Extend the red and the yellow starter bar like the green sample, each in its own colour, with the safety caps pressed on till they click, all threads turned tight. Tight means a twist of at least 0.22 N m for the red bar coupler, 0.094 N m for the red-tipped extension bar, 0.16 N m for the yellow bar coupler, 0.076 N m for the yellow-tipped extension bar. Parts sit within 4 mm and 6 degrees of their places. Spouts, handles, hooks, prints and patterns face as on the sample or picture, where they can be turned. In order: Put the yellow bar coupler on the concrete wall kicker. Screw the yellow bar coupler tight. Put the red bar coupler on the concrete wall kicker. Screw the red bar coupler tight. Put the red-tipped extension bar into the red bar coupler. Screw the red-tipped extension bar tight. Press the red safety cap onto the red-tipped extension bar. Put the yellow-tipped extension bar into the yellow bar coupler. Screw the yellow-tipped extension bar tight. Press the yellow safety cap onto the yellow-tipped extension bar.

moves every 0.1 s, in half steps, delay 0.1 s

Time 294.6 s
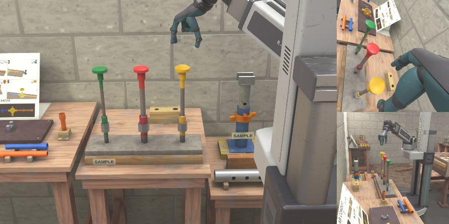C525 R509588579500600500421500561080t515500622i524594622m506595623r492531578l482533570e547549548

hold
hold
hold
hold
hold
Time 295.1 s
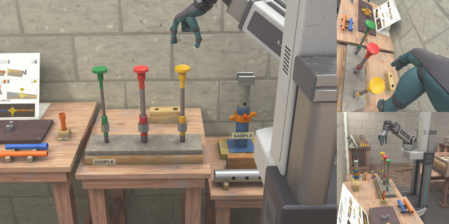C525 R509588579500600500421500561080t515500622i524594622m506595623r492531578l482533570e547549548

done
